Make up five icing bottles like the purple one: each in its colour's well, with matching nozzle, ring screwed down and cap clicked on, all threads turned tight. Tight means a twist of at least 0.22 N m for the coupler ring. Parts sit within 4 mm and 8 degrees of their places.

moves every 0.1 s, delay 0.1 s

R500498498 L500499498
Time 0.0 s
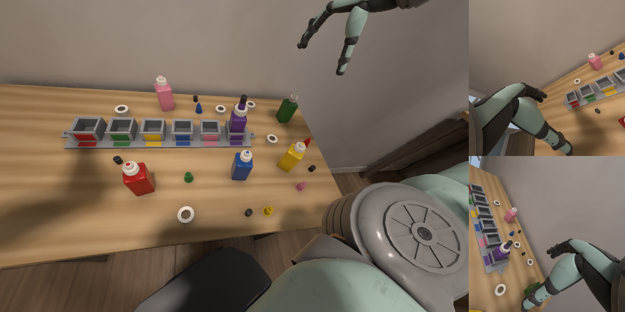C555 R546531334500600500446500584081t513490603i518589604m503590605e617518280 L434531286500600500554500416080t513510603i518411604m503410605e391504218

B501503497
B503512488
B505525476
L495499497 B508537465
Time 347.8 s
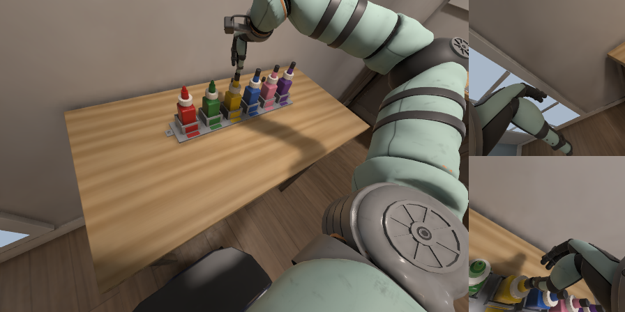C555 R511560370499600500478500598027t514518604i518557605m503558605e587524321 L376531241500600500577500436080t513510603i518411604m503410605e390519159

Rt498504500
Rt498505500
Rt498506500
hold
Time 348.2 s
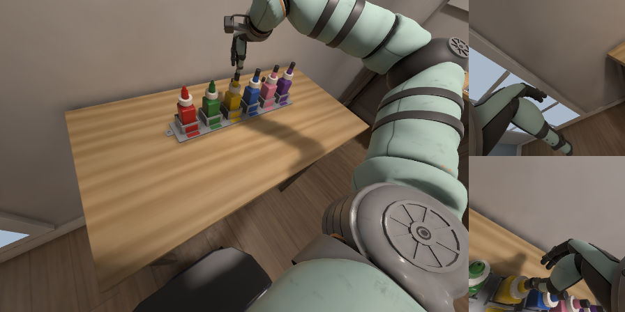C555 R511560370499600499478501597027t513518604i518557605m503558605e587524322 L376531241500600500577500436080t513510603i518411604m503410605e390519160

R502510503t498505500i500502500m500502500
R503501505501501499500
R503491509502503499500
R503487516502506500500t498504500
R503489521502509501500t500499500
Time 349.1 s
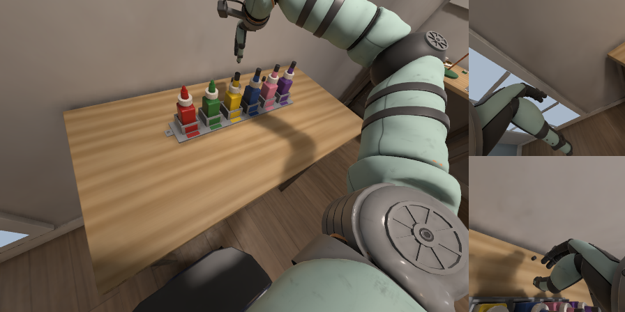C555 R512563387500600499501501600027t512520604i518559605m503560605e576527326 L377530240500600500577500436080t513510603i518411604m503410605e391519158

R503536537501515500500
R504536536501515500500
R503535534501514500500
R502533532501513500500
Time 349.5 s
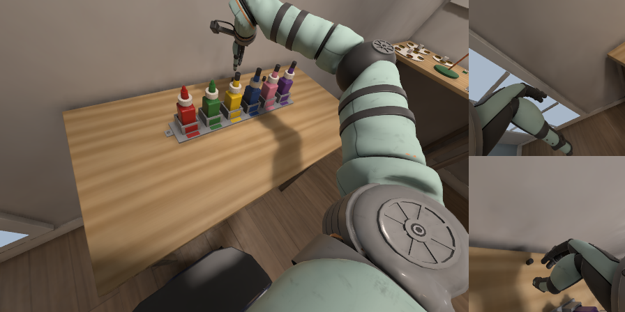C555 R514579403500600499524501597027t512519604i518559605m503560605e564535331 L377530240500600500577500436080t513510603i518411604m503410605e391519158

R502526525501511500500
R502518517501507500500
R502509508501504500500
hold
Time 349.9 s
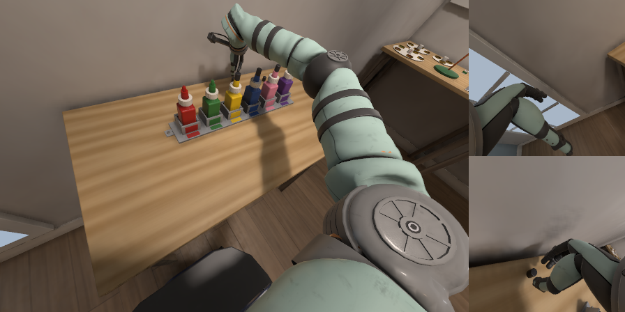C555 R514590413500600499537501593027t512519604i518559605m503560605e554541332 L377530240500600500577500436080t513510603i518411604m503410605e391519157

hold
hold
R500507499
R500515499501499499500t500502500i500497500m500498500
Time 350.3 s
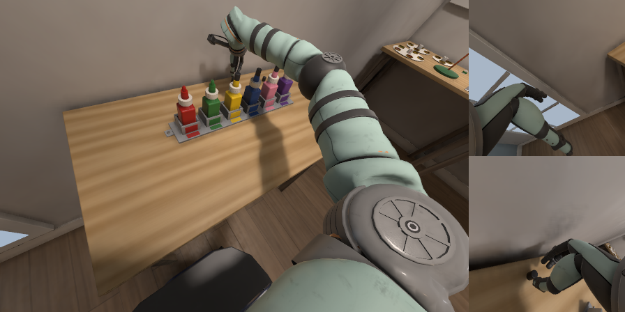C555 R514590413500600500538500592027t512519604i518559605m503560605e553542333 L377530240500600500577500436080t513510603i518411604m503410605e391519158

R501516499t500505500i500495500m500496500
R501514499i500495500m500496500
Rt500504500i500494500m500496500
R501501498t500503500i500494500m500496500
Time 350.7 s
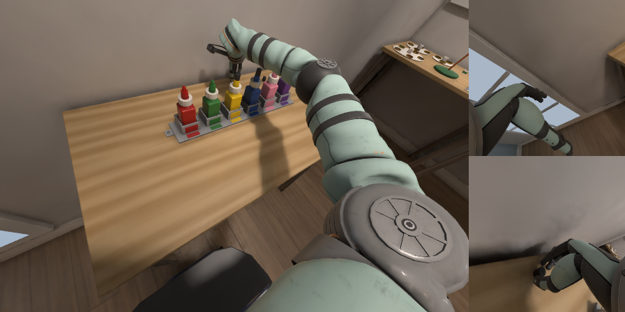C555 R514597413501600500537499593019t513524604i518554605m503556605e553545333 L377530240500600500577500436080t513510603i518411604m503410605e391519157

Rt500503500i500494500m500496500
Rt500503500i500494500m500495500
Rt500499500i500498499m500495500
Rm500495500
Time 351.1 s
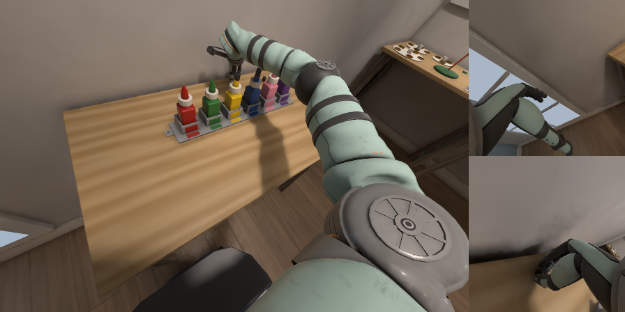C555 R514597413501600501537499593012t512525605i518549606m503551605e553545333 L377530240500600500577500436080t513510603i518411604m503410605e391519158

Ri499500499m500495500
Rt500502500m501500500
Rt501505499i499498500
hold
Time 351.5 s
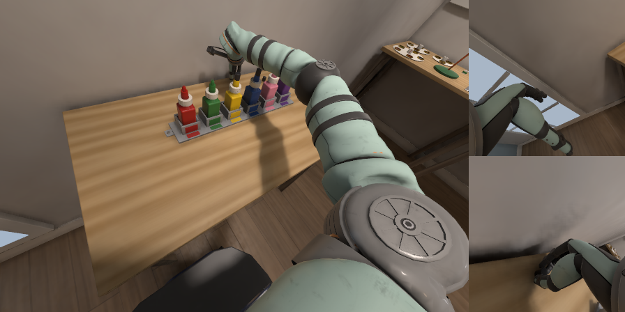C555 R514597413501600501537499593012t513524605i518549605m504548606e553545333 L377530240500600500577500436080t513510603i518411604m503410605e391519158

Rt500504499i500497499m500499499
hold
hold
R501488496500500501500
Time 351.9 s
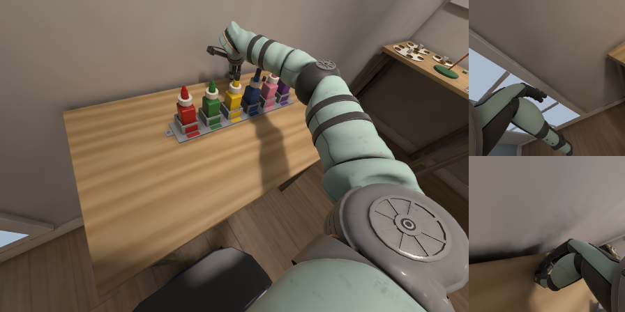C555 R514597413501600501537499593011t513525604i518548605m504549605e553545333 L377530240500600500577500436080t513510603i518411604m503410605e391519158

R499475492499499501500
R496466484499496500500
R494461475500493500500
R492460468500491500500
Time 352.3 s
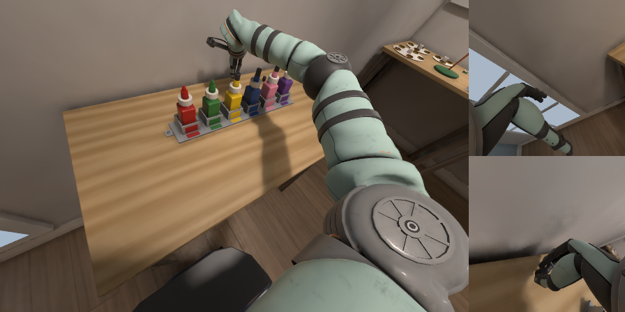C555 R513587408500600500533500594011t513525604i518548605m504549605e560536332 L377530240500600500577500436080t513510603i518411604m503410605e391519157

R490463464500490500500
R488467461499489500500
R488469459499489500500
R488470458499488500500
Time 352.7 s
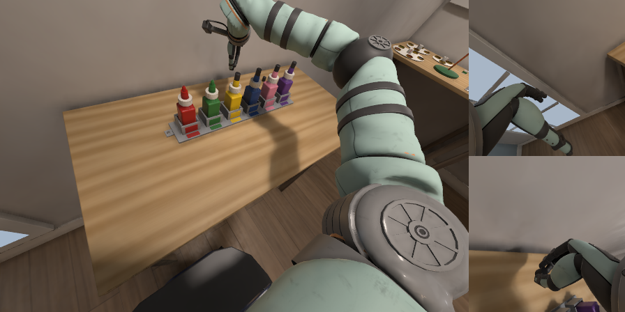C555 R508572392500600501518499598011t513525604i518548605m504549605e569527328 L377530240500600500577500436080t513510603i518411604m503410605e391519158

R487471458499488500500
R487472458499488500500
R487472457499488500500
R487474456499488500500
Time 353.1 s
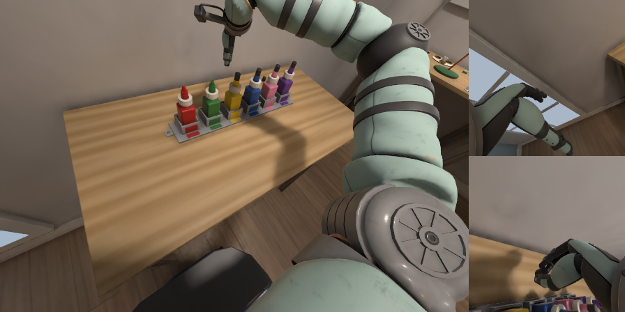C555 R503561377500600501502499600011t513525604i518548605m504549605e573523326 L377530240500600500577500436080t513510603i518411604m503410605e391519158

R487478456499488500500
R488488460499489500500
R490498466499490500500
R493508478499493501500
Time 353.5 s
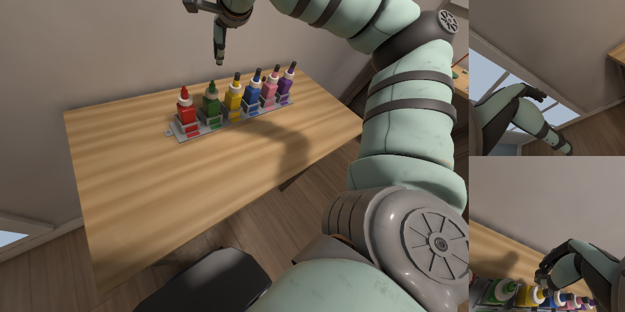C555 R497553357500600501483499599011t513525604i518548605m504549605e575518324 L377530240500600500577500436080t513510603i518411604m503410605e391519158

R497513489499497501500
R500509495
hold
hold
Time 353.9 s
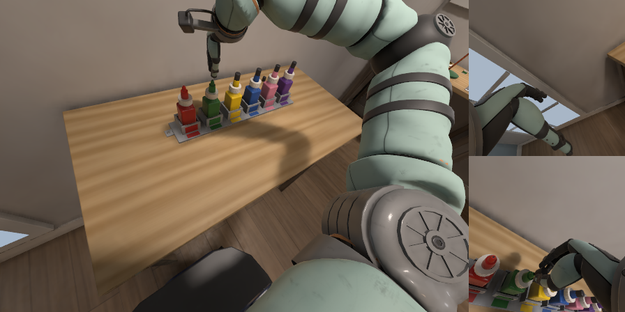C555 R495557352499600500479500598011t513525604i518548605m504549605e576520324 L377530240500600500577500436080t513510603i518411604m503410605e391519158

hold
R499502501500499500500
R498506502500499499500
R499508501
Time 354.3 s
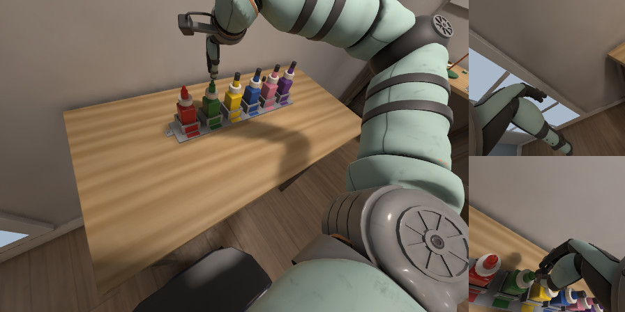C555 R494559353500600500478500598011t513525604i518548605m504549605e575520325 L377530240500600500577500436080t513510603i518411604m503410605e391519158

R500508500
R501508499
R502507499
R501503499
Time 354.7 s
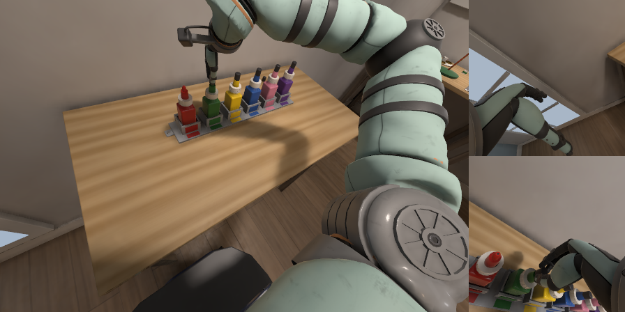C555 R494563353500600500478500598011t513525604i518548605m504549605e575522325 L377530240500600500577500436080t513510603i518411604m503410605e391519158

R501500499
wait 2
Rt500503500i500498500
Rt500501500i500499500m500499500
Rt500499500i500501500m500501500
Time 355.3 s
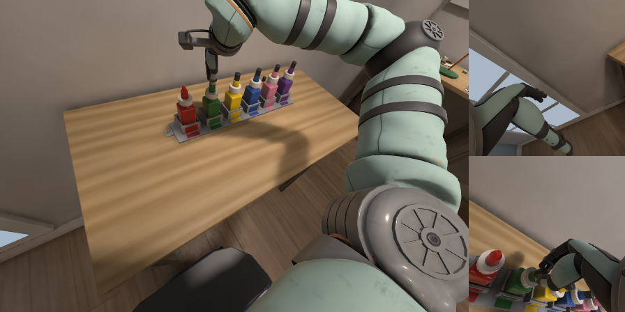C555 R494563353500600500478500598013t512524605i518549605m504550605e575522325 L377530240500600500577500436080t513510603i518411604m503410605e391519158

Rt500499500m500502500
Rt500498500i500502500m500502500
Rt500497500i500503500m500503500
Rt500498500i500502500m500502500
Rt501500500i500504500m500503500
R501498500t500501500i500504500m500504500
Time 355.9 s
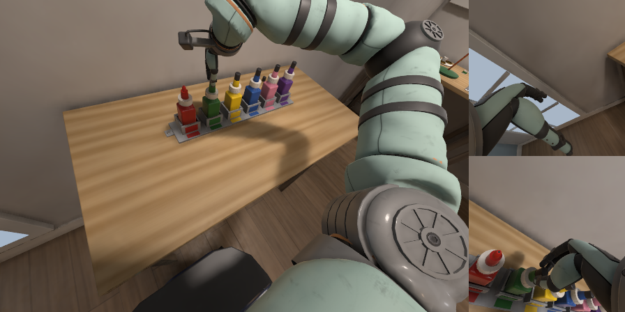C555 R494563352500600500478500598017t512522605i518551605m504552605e575522325 L377530240500600500577500436080t513510603i518411604m503410605e391519158

R501494500t500499500i500505500m500505500
R501489499500500501500i500504500
R501487500
R501487501
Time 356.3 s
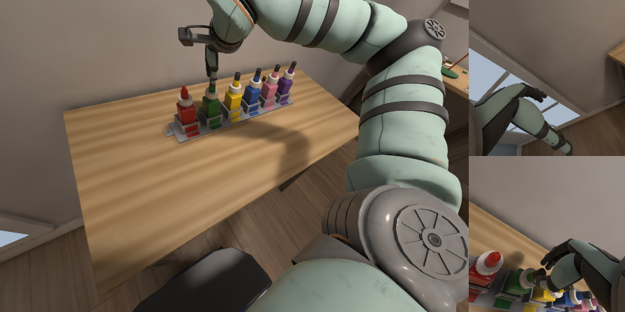C555 R495561353500600500478500598023t513521605i518557605m504557605e575521325 L377530240500600500577500436080t513510603i518411604m503410605e391519158

R500490504
R499494507
R500499508
R500501507
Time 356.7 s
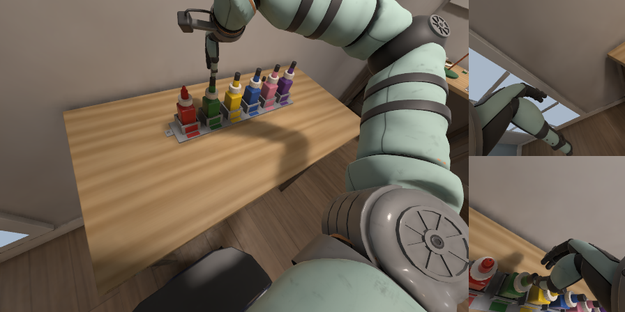C555 R494558355500600500478500598024t512521605i518558605m504558605e575520325 L377530240500600500577500436080t513510603i518411604m503410605e391519158

R500500504
R501499501
hold
R501499499
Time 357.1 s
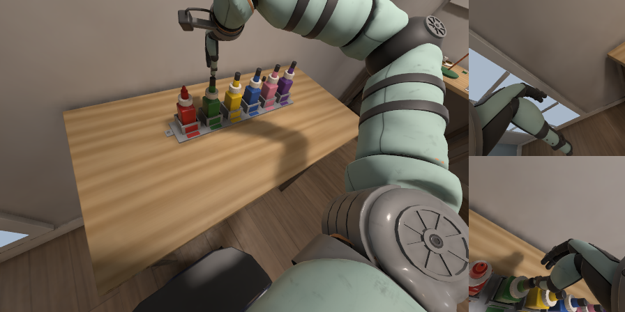C555 R494558357500600500478500598024t512521605i518558605m504558605e574521325 L377530240500600500577500436080t513510603i518411604m503410605e391519158

hold
R500501499
R500503499
R502505501
R503505502
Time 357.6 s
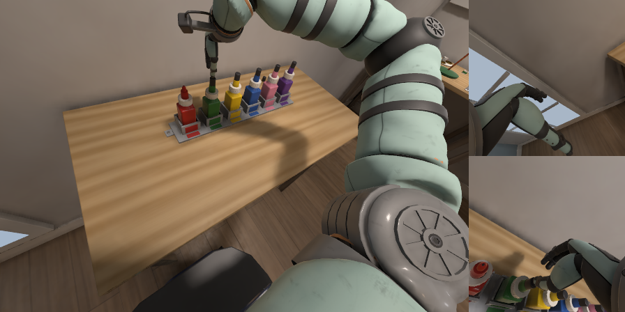C555 R494560357500600500478500598024t513521605i518558605m504558605e574521325 L377530240500600500577500436080t513510603i518411604m503410605e391519158

R503507503500500499500
R502509504
R501510505
R502512505
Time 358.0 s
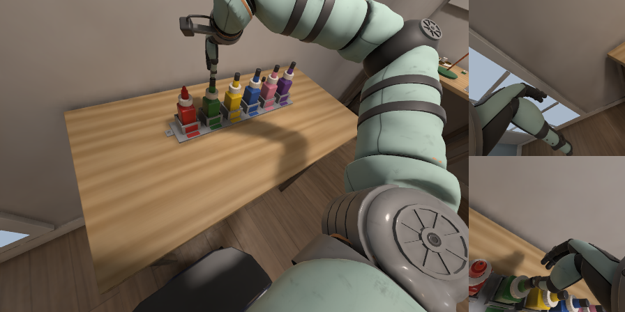C555 R494560359500600500478500597025t514520605i518558605m504558605e574522327 L377531241500600500577500436080t513510603i518411604m503410605e390519159

R502512504t498502500
R502512503501500500500t498503500
Rt498504500
Rt498505500
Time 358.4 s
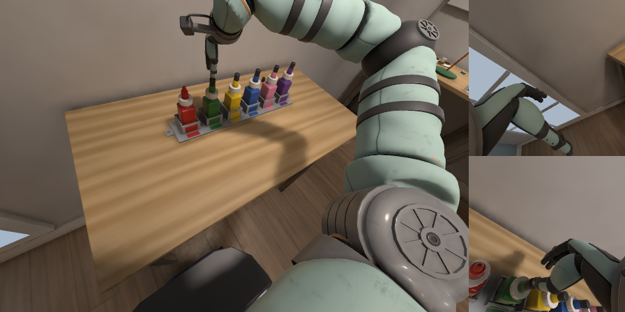C555 R494560360499600499477501597027t513518604i518558605m504558605e574522327 L376531241500600500577500436080t513510603i518411604m503410605e390519160

R502510503t498503500i500502500m500502500
R503500504
R506488507t497503500
R512480513502502500500
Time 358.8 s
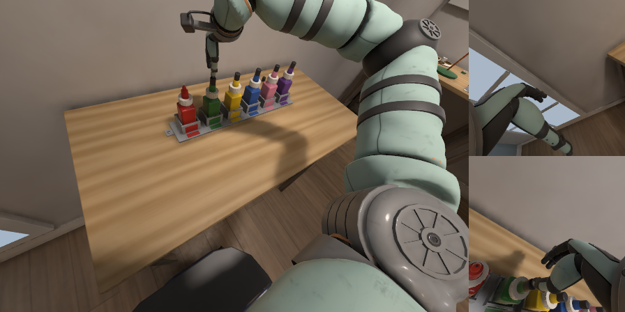C555 R495558360500600499478501597027t512520604i518559605m504560605e575521325 L377531241500600500577500436080t513510603i518411604m503410605e391519158

R519479517502504500500t500499500
R526493525501506500500t502498500
R530510533501507500500
R531520537500507500500
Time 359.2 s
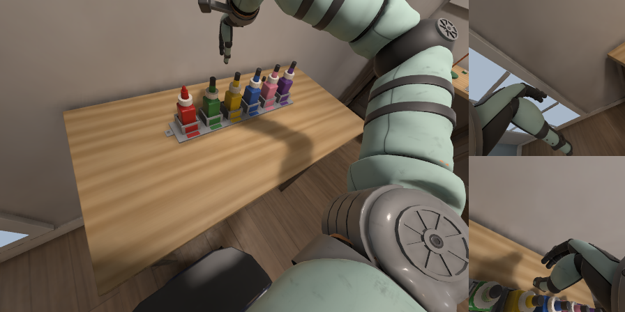C555 R503555370500600500484500599027t512520605i518560605m504560605e578520324 L377530240500600501577500436080t513510603i518411604m503410605e391519158

R531523538500507500500
R532522537501507500500
R532522536501507500500
R532522535501507500500
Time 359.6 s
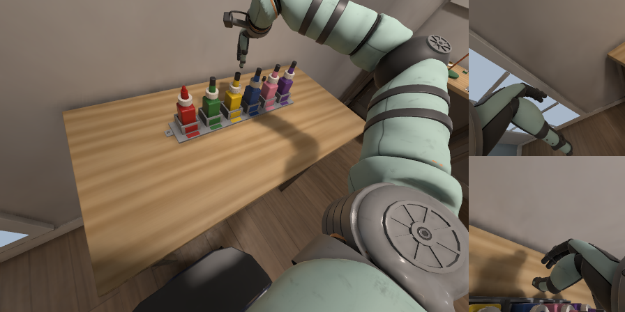C555 R519567388500600499496501600028t513519604i518560605m504560605e583526323 L377530240500600500577500436080t513510603i518411604m503410605e391519158

R532522536501507500500
R532522537501507500500
R531523537501507500500
R531523536501507500500
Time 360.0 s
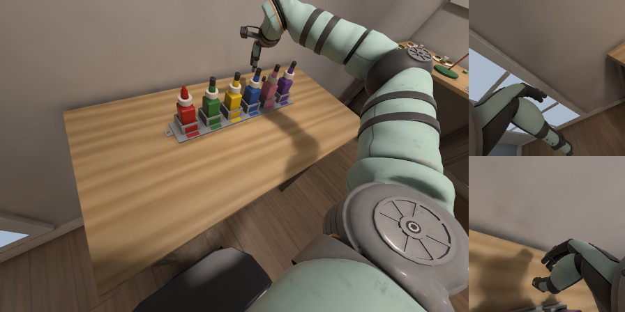C555 R533577405500600500507500600028t513519604i518560605m504560605e581532325 L377530240500600500577500436080t513510603i518411604m503410605e391519158

R531522536501507500500
R530521535501507500500
R527520533501507500500
R521515526501505499500
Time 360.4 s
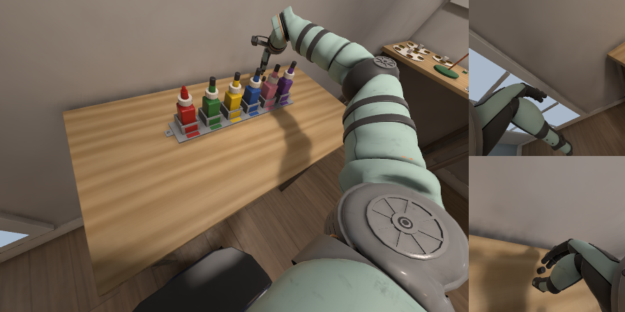C555 R544586419499600499516501599028t513519604i518560605m504560605e576537328 L377530240500600500577500436080t513510603i518411604m503410605e390519158

R514510517501503499500
R508504507501502500500
R502500501
hold
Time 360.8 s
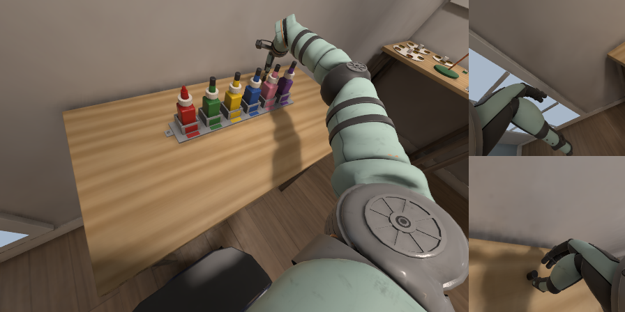C555 R550590425500600500521500598028t513519604i518560605m504560605e567542331 L377530240500600500577500436080t513510603i518411604m503410605e391519157

hold
hold
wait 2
R500498497
hold
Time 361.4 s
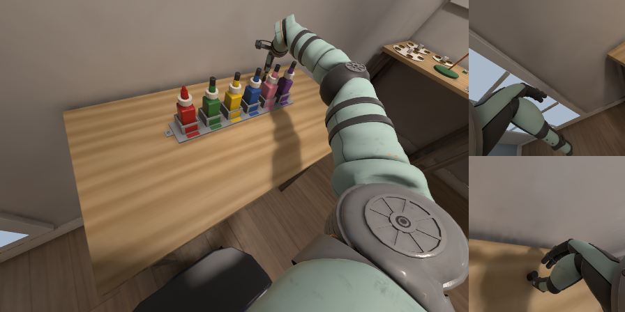C555 R550590425500600500521500598028t513519604i518560605m504560605e567542331 L377530240500600500577500436080t513510603i518411604m503410605e391519158

hold
hold
R500507498500501500500
R500514498t500503500i500497500m500497500
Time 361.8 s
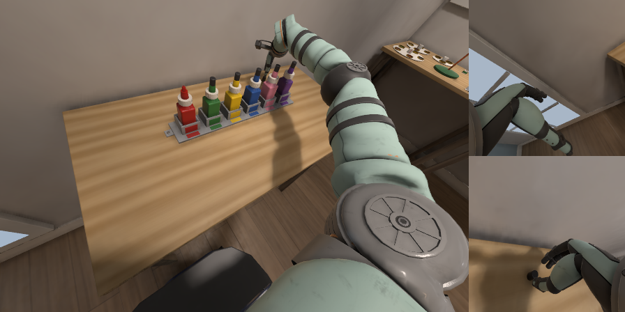C555 R550592425500600500521500598028t513519604i518560605m504560605e567543331 L377530240500600500577500436080t513510603i518411604m503410605e391519158

R500515499t500505500i500495500m500495500
R500513498t500505500i500495500m500495500
R500507498t500505500i500495500m500495500
Rt500504500i500495500m500495500
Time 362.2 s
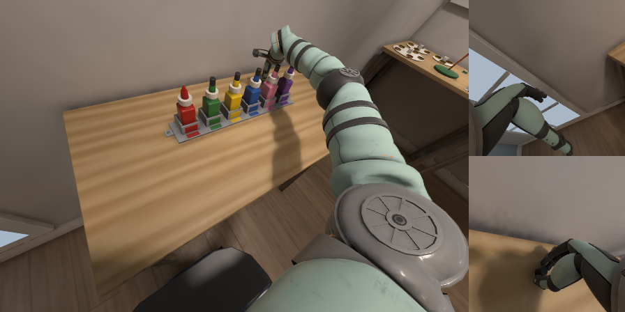C555 R550597425500600500521500598019t513523605i518555605m504555605e567545331 L377530240500600500577500436080t513510603i518411604m503410605e391519157

Rt500504500i500495500m500495500
Rt500504500i500495500m500495500
Rt499500500i500495500m500495500
Rt500503499i500498499m500499499
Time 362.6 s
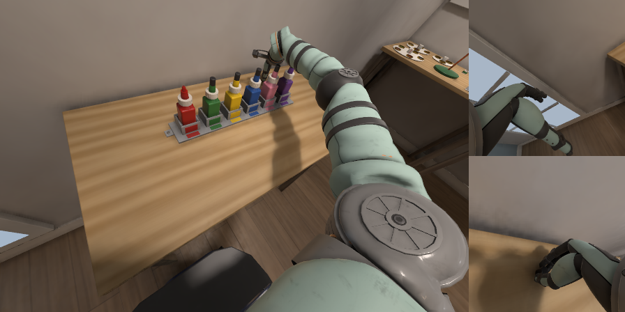C555 R550597425500600500521500598011t513526605i518550606m504550606e567546331 L377530240500600500577500436080t513510603i518411604m503410605e391519158

Rt500505499
hold
R500497497
R498487495t500503499
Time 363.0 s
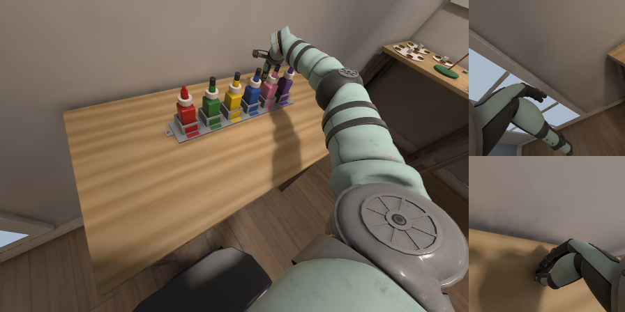C555 R550597425500600500521500598011t513527605i518550605m503551605e567546331 L377530240500600500577500436080t513510603i518411604m503410605e391519158

R495475492500499500500
R487466483500497500500
R479463473500496500500
R474466467500496500500
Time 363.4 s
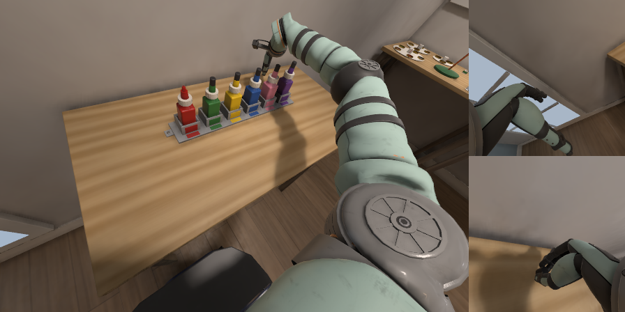C555 R544585418500600500518499598011t513527605i518550605m503551605e575537328 L377530240500600500577500436080t513510603i518411604m503410605e391519157

R471471464499495500500
R469476462499494500500
R468478461499494501500
R467479460499494501500
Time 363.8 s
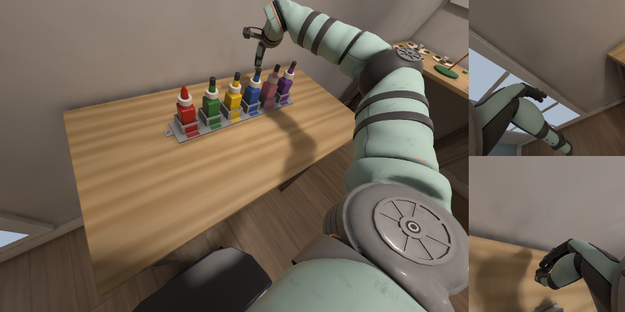C555 R530574402500600501510499600011t513527605i518550605m503551605e581530325 L377530240500600500577500436080t513510603i518411604m503410605e391519158

R467480460499494500500
R467480460499494500500
R467480460499494500500
R467480460499494500500
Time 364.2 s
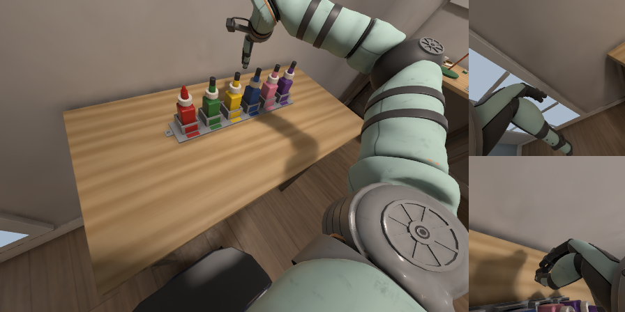C555 R516566385500600501501499600011t513527605i518550605m503551605e581525324 L377530240500600500577500436080t513510603i518411604m503410605e391519158

R467480461499494500500
R467480461499494501500
R467480460499494501500
R467480460500494500500
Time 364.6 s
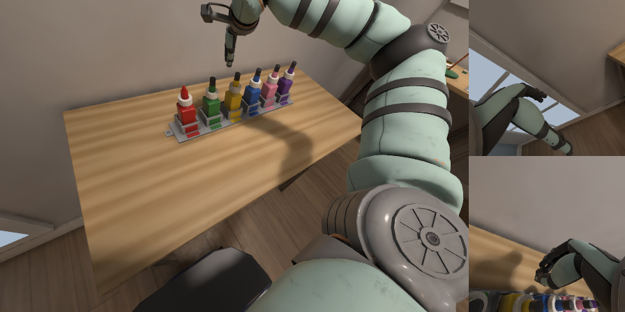C555 R501558368500600500492500600011t513527605i518550605m503551605e576521324 L377530240500600500577500436080t513510603i518411604m503410605e391519158

R467481460500494500500
R467483460499494500500
R468487461499494500500
R470496463499494500500
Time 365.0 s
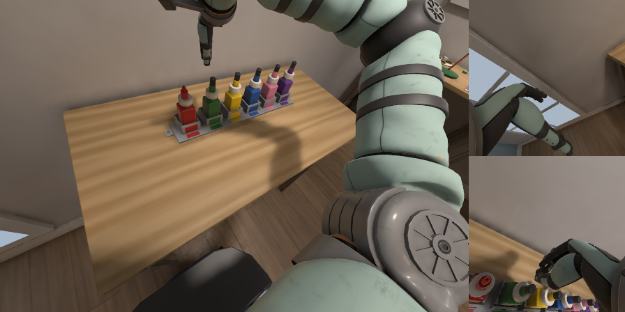C555 R487551351500600500483500599011t513527605i518550605m503551605e566516326 L377530240500600500577500436080t513510603i518411604m503410605e391519158

R474505467499495500500
R483512478500497501500
R493516490
R498510497
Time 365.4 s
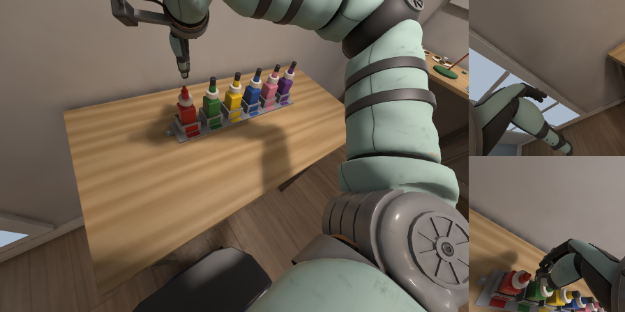C555 R478556341500600500479500598011t513527605i518550605m503551605e558516328 L377531240500600500577500436080t513510603i518411604m503410605e391519158

R501503499
hold
hold
hold
hold
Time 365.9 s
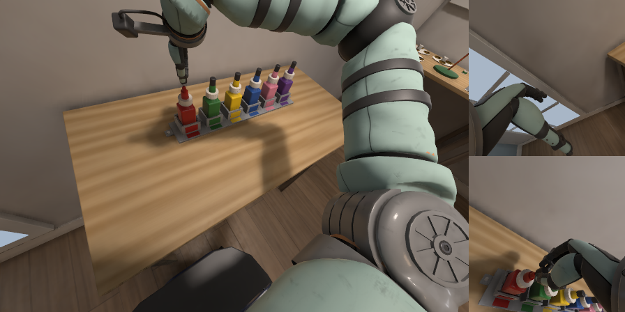C555 R478557341500600500479500598011t513527605i518550605m503551605e558517328 L377530240500600500577500436080t513510603i518411604m503410605e391519158

R502498501
hold
hold
hold
R501503500500499500500
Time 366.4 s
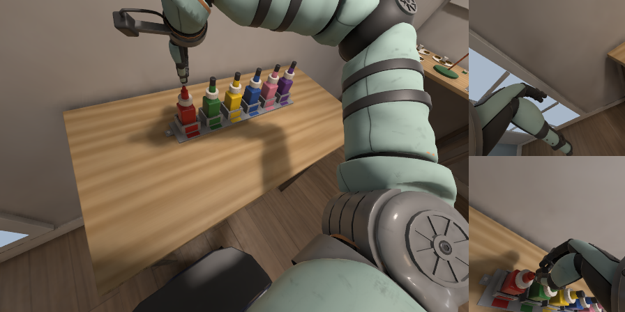C555 R478557341500600500479500598011t513527605i518550605m503551605e558517328 L377530240500600500577500436080t513510603i518411604m503410605e391519158

R500507500
R500509499
R501509499
R501508500
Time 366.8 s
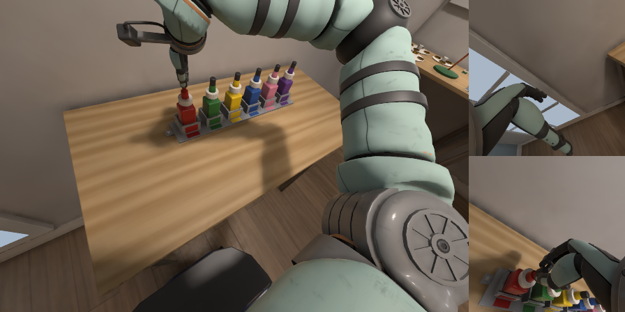C555 R478561341500600500478500597011t513527605i518550605m503551605e558519328 L377530240500600500577500436080t513510603i518411604m503410605e391519158

R501507500500500500500
R501504499
hold
hold
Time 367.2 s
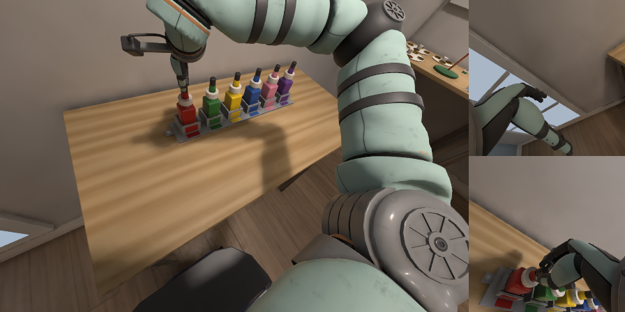C555 R478563341500600500478500597011t513527604i518550605m503551605e558520329 L377530240500600500577500436080t513510603i518411604m503410605e391519158

Rt501503500
Rt500501500i500499500m500499500
Rt500499500i500501500m500501500
Rt500499500i500502500m500502500
Rt500498500i500502500m500503500
Rt500497500i500503500m500503500
Ri500503500
